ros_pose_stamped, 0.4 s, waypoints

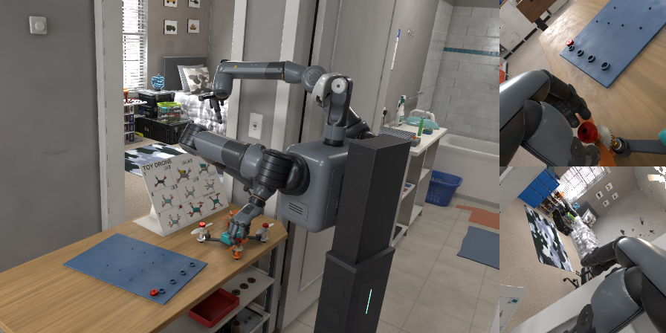R 685 -27 470, 24 -35 -90, 86 -36 37, 96, tips 17 -13 122, 29 106 123, 6 107 125, -18 107 121. L 314 121 89, 2 0 -100, 15 -99 0, 33, tips 17 -22 123, 26 -72 124, 6 -72 124, -13 -40 66. Base. Camera -689 1024 828, 70 -64 -32, -65 -75 8
right_pose: {position: {x: 0.6854, y: -0.0268, z: 0.4702}, orientation: {x: 0.823, y: 0.523, z: 0.006, w: 0.220}}
right_gripper: {position: 0.0960}
right_thumb: {thumb_x: 0.0169, thumb_y: -0.0127, thumb_z: 0.1219}
right_index: {index_x: 0.0291, index_y: 0.1060, index_z: 0.1235}
right_middle: {middle_x: 0.0056, middle_y: 0.1070, middle_z: 0.1246}
right_ring: {ring_x: -0.0180, ring_y: 0.1068, ring_z: 0.1211}
left_pose: {position: {x: 0.3135, y: 0.1212, z: 0.0887}, orientation: {x: -0.997, y: -0.076, z: -0.010, w: 0.001}}
left_gripper: {position: 0.0333}
left_thumb: {thumb_x: 0.0165, thumb_y: -0.0221, thumb_z: 0.1235}
left_index: {index_x: 0.0258, index_y: -0.0717, index_z: 0.1244}
left_middle: {middle_x: 0.0056, middle_y: -0.0719, middle_z: 0.1242}
left_ring: {ring_x: -0.0131, ring_y: -0.0398, ring_z: 0.0660}
base: {forward: 0.0000, left: 0.0000, turn_left: 0.000}

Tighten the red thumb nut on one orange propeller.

right_pose: {position: {x: 0.6855, y: -0.0265, z: 0.4707}, orientation: {x: 0.823, y: 0.523, z: 0.006, w: 0.220}}
right_thumb: {thumb_x: 0.0168, thumb_y: -0.0127, thumb_z: 0.1219}
right_index: {index_x: 0.0291, index_y: 0.1059, index_z: 0.1235}
left_pose: {position: {x: 0.3148, y: 0.1227, z: 0.0887}, orientation: {x: -0.876, y: -0.482, z: -0.008, w: -0.009}}
left_gripper: {position: 0.0345}
left_thumb: {thumb_x: 0.0167, thumb_y: -0.0216, thumb_z: 0.1235}
left_index: {index_x: 0.0254, index_y: -0.0717, index_z: 0.1244}
left_middle: {middle_x: 0.0056, middle_y: -0.0718, middle_z: 0.1241}
left_ring: {ring_x: -0.0133, ring_y: -0.0400, ring_z: 0.0656}
